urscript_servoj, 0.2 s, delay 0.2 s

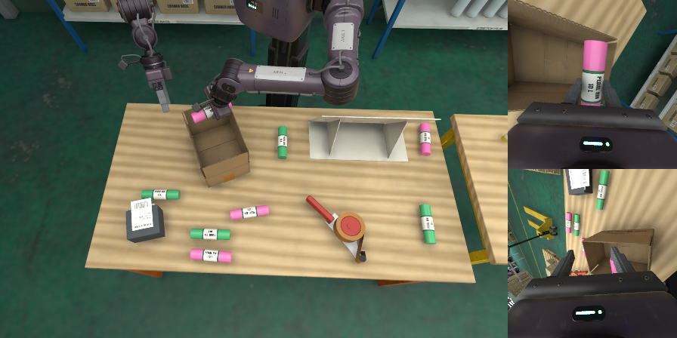R joints 100 58 -98 113 -55 -1 11, 542 -135 355, 40 40 -82, -58 -59 -57, 70. L joints 89 27 -99 102 -57 7 -44, 431 -46 253, -6 -43 -90, -49 -77 40, 39. Torso joints 845. Base. Camera 898 418 1153, -35 -21 -91, -51 86 -1
servoj([1.7508, 1.0186, -1.7033, 1.9807, -0.9547, -0.0222, 0.1845]) # right
rq_move(94) # right
servoj([1.5524, 0.4682, -1.7298, 1.7888, -0.9921, 0.1164, -0.7654]) # left
rq_move(165) # left
set_torso([0.845])
set_base([0.000, 0.000, 0.0000])

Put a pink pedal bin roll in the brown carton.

servoj([1.7530, 1.0169, -1.7020, 1.9811, -0.9575, -0.0210, 0.1874]) # right
servoj([1.5461, 0.3907, -1.7269, 1.7627, -0.9672, 0.1238, -0.7857]) # left
rq_move(169) # left
set_torso([0.843])
set_base([0.000, 0.000, 0.0001])
